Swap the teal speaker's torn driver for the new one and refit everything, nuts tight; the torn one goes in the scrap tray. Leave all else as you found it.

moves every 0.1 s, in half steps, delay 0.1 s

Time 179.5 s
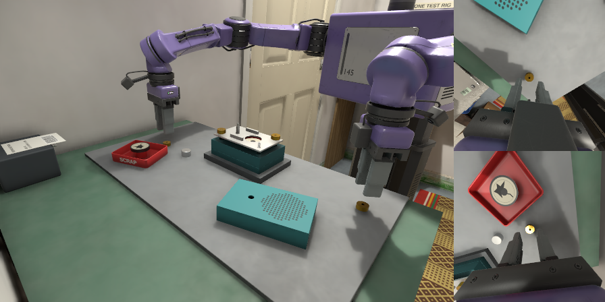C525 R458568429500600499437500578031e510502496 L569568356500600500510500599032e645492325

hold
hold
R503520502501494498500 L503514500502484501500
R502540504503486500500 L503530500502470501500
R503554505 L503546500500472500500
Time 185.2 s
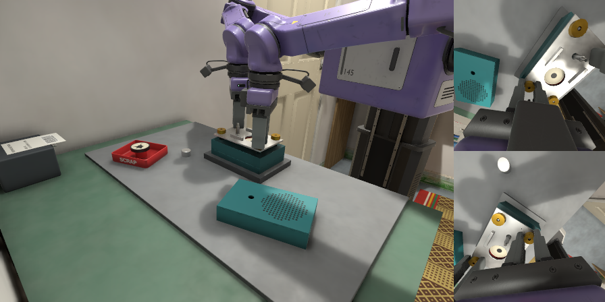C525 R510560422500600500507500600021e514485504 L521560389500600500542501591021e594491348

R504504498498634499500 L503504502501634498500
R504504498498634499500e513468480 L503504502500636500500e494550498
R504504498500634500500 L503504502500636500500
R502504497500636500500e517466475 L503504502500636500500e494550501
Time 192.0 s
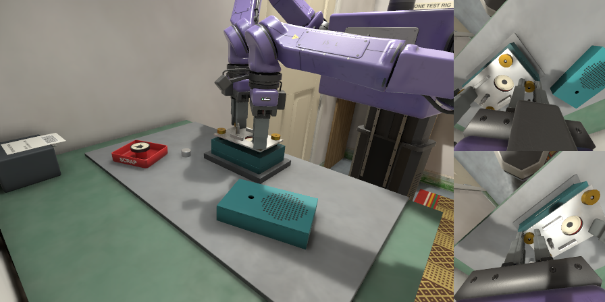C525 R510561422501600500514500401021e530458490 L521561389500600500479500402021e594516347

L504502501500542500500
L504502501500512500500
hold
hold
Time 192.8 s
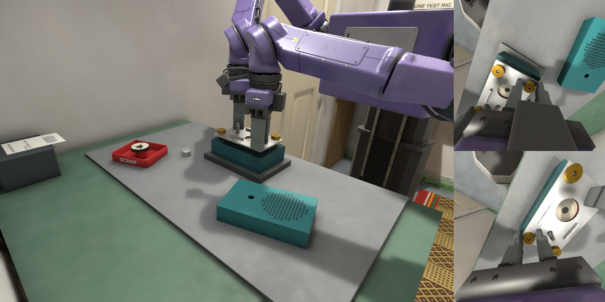C525 R510561422500600500499500400029e533456488 L521561389500600500464500407029e594518347

R502500501500378500500 L502500501500378500500
R502502504499370502500 L503500502500370500500e498470499
R500502503500368500500e456552529 L502500501500368500500
R503500500500368500500 L503500500500368500500
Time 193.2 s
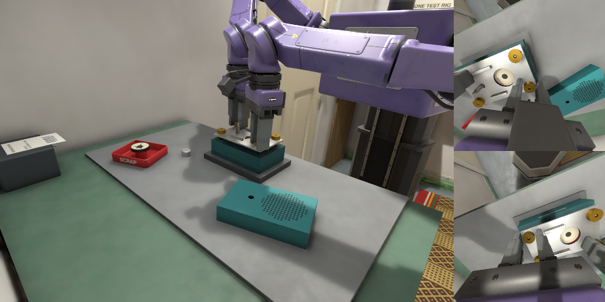C525 R510561422500600500574499433029e524464495 L521561389500600500546500411029e594511346

R503500500500368500500e464556522 L503502500500366500500e496464502
R502500501499368502500 L503500500500366500500
R503502502499368502500e471554517 L503500500499368502500e495466503
R503502500499368502500 L503500500499368502500
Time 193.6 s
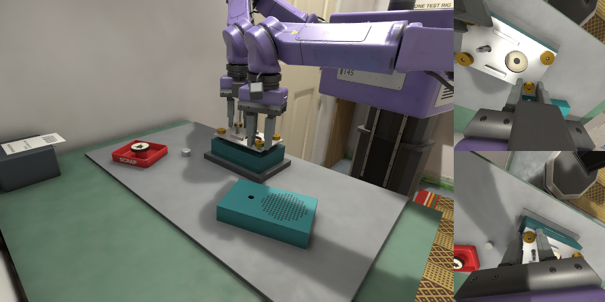C525 R510561422501600500600499500029e520471499 L521561389500600500594500465029e594505346

R503502500500368500500e476552511 L504500501500368500500e497470507
R503502500500368500500 L503500500502368501500
R502502501499368502500e481548508 L503500500500368500500e494468511
R502502501499368502500 L503500500500368500500
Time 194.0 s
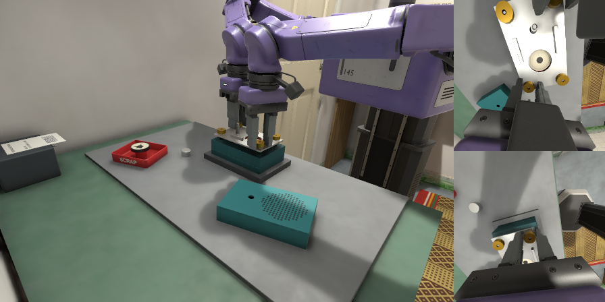C525 R510561422501600500567500574029e516479502 L521561389500600500589500546029e594498346

R503502502499368502500e483546505 L503500502500368500500e496468515
R504502501499368502500 L503500500499368502500
R503500500499368502500e488546503 L503502500500368500500e493470518
R503500500499368502500 L503502500500368500500
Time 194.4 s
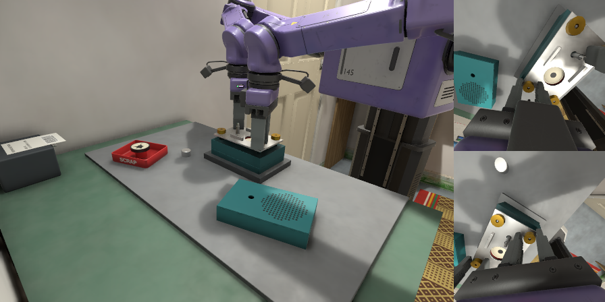C525 R510561422500600499480501598029e513488505 L521561389500600499516501599029e594488349

R502500501502368501500 L503502500502366501500e494468521
R502502501502374501500 L503500500499374502500
R502502501500414500500e494530498 L504500501500414500500e496484515
R503502500500458500500 L503500500500458500500
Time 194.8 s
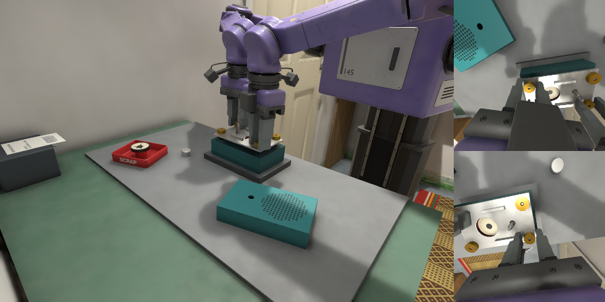C525 R510561422500600500422500562029e512493505 L521561389500600499448501586029e594483352

hold
R503500500499498502484 L503500500500500500484
hold
hold
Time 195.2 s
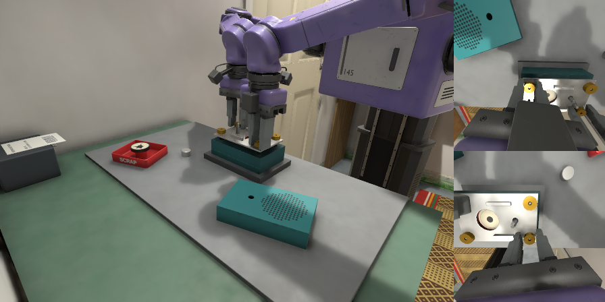C525 R510561422500600500416500554021e511495506 L521561389500600500440501580021e594481353

hold
R504500501500508500500 L504502501500508500500
R504500501500548500500 L504502501500546500500
R504500501500592500490e503480490 L504502501500590500500e496536486
R504500501500622500500 L504502501500622500500
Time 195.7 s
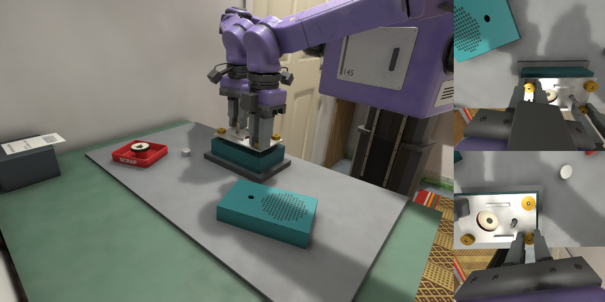C525 R510561422500600500426500567021e512492506 L521561389500600499454501589021e594483352

R504500501500630500500 L504502501500630500500e494554482
R504500501501632498500 L504502501500632500500
R506500499501632498500e508470483 L504502501501632498500e494552488
R506500499500634500500 L504502501501634498500
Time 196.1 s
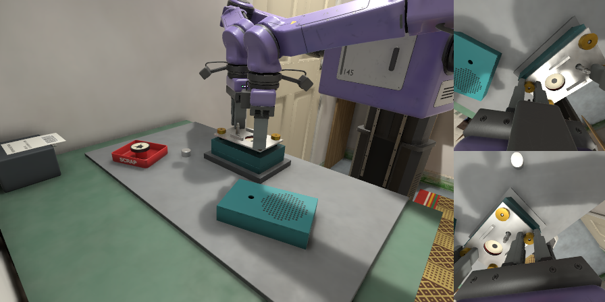C525 R510561422500600500487500599021e513487505 L521561389500600499522501598021e594489349

R504500498500634500500 L504502501501634498500e492552494
R504500498500634500500 L504502501500634500500
R504500498500632500500e513466480 L504502501501634498500e495550496
R504500498500632500500 L503502502501632498500
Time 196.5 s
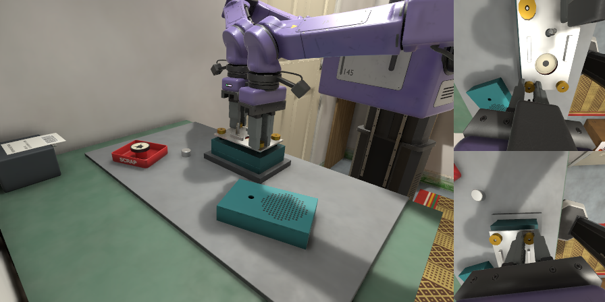C525 R510561422500600500565500576021e515480503 L521561389500600499587500548021e594497347

R502500497498632499500 L503502502501632498500e494548501
R502500497498634499500e520462472 L503502502501632498500
R502500497498634499500 L504502501501634498500
R502500497500634500500e523464468 L504502501501634498490e496544505
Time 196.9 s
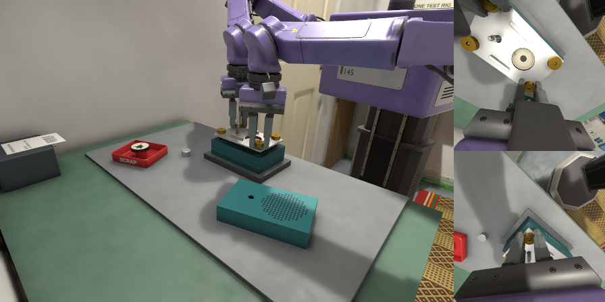C525 R510561422500600500600500503021e519472500 L521561389500600499595500468021e594504346

R501500496500632500500 L504502501501634498500
R501500496500632500500 L504502501501634498500e497548507
R501500496500634500500 L504502501501632498500
R500500497500634500500e537464458 L504502501500632497500e493544512
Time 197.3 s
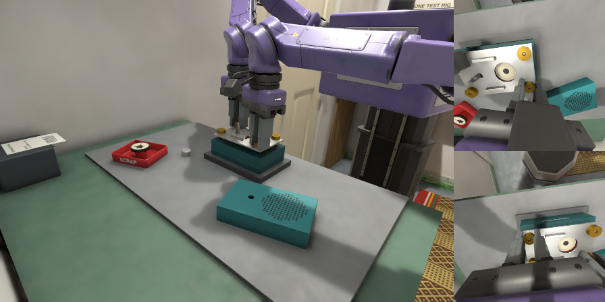C525 R510561422500600500569500428021e524464495 L521561389499600499539500408021e594511346

R500500497500626500500 L504502501500626497500
R500500497499586502500 L504502501498588499500
R500500497500542503500
L504500501500512500500
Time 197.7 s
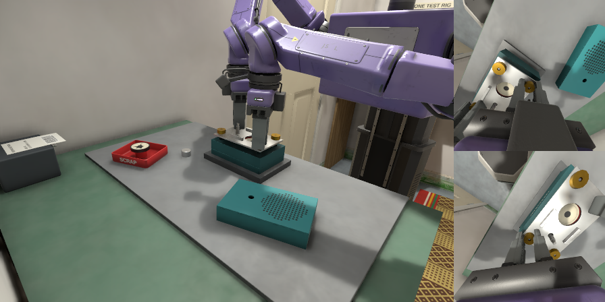C525 R510561422501600500501500400021e531457489 L521561389500600500466500406021e594517347

hold
hold
R500500500499498502510 L504500501500498500510
R500500500499490502508 L504500501500490500508
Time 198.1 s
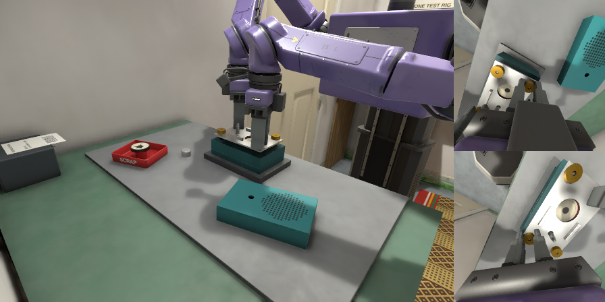C525 R510561422501600500495500400021e532457488 L521561389500600500460500408021e594518347

R503500500500452500500e473526512 L504500501500450500500e495494503
R503500500502408501500 L502500501500408500500
R502502501500378500500e452550531 L502502501500378500500e496472499
R500502503499368502500 L502502501500368500500
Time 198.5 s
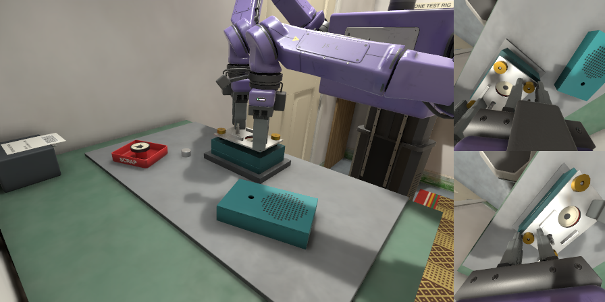C525 R510561421500600500521500402031e529459491 L521561389500600500486500401029e594516347

R502502501500368500500e456554529 L503502500500368500500e497468500
R503500500499368502500 L503498500499368502500
R503502500500368500500e464554520 L503500500500368500500e498470503
R503502500500368500500 L503500500500366500500
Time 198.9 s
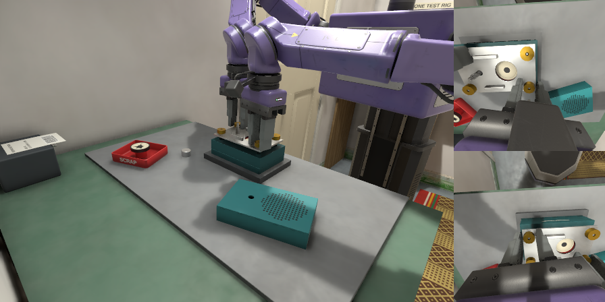C525 R510561422500600499591499459029e521469498 L521561389500600499571500430029e594507346

R502502501500368500500e470554515 L502502501500366500500e496470505
R502502501499368502500 L502500501499368502500
R503502502499368502500e476552514 L503500500499368502500e497470507
R504500501499368502500 L504500501500368500500
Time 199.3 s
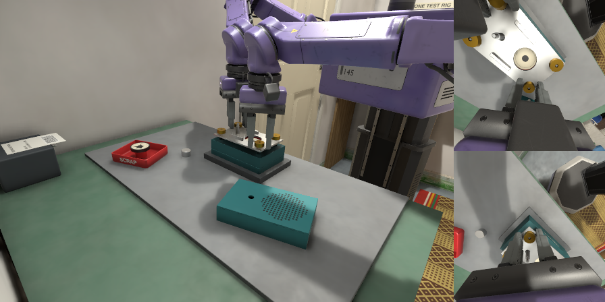C525 R510561422501600500591499540029e516478502 L521561389500600499600500506029e594500346

R504500501499368502500e481548508 L504500501502368501500e497470510
R503500500499368502500 L503500500500368500500
R502502501500368500500e485546503 L503500500500368500500e494468513
R502502501499368502500 L503500500500368500500
